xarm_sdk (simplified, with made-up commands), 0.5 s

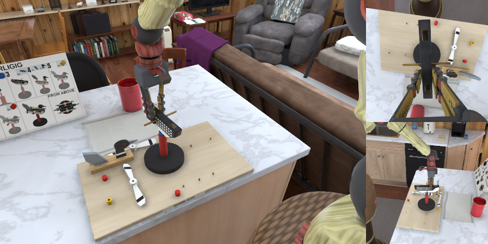R 656 34 211, 1 -1 -100, -6 100 -1, 25. Base. Camera 31 328 692, 67 -43 -60, -55 -84 -2
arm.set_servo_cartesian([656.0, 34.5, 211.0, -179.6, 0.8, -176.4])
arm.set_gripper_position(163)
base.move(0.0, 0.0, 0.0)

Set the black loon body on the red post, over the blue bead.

arm.set_servo_cartesian([655.6, 34.4, 200.3, -179.6, 0.6, -176.4])
arm.set_gripper_position(3)
base.move(-0.1, 0.1, 0.0)
